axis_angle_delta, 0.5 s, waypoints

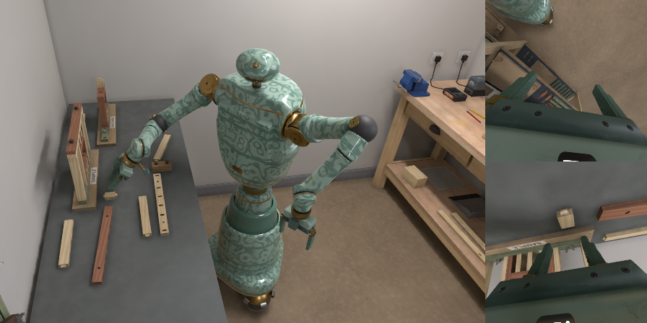R 590 -317 915, 53 -36 -77, 56 83 -1, 56. L 311 422 927, 0 0 -100, 1 100 0, 110. Base. Camera 1257 882 2021, -63 -49 -60, -65 76 7

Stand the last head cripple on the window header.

right position: 0.6 0.3 -0.2; rotation: -0.13 -0.99 0.08 0.2
left position: 0.0 0.0 0.0
base: 0.0 0.0 0.0
